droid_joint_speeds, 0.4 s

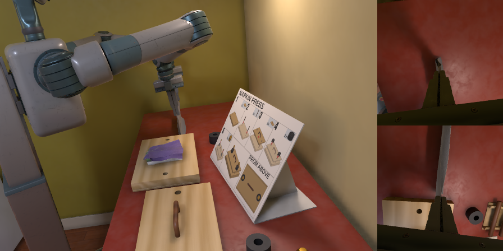R joints 100 9 -110 103 -90 73 -144, 545 27 132, 8 -5 -100, 83 -55 10, 2. L joints 96 39 -108 94 91 -70 113, 669 231 132, 9 -5 -99, 85 -52 10, 2. Torso joints 750. Base. Camera -61 -1123 565, 46 81 -36, 83 -54 -14

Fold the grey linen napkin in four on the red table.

[0.00, -0.21, -0.09, 0.17, -0.24, 0.05, 0.44, 1.00, -0.07, 0.29, -0.01, 0.38, -0.29, 0.22, 0.17, 1.00, 0.000, 0.000, 0.000, 0.000]
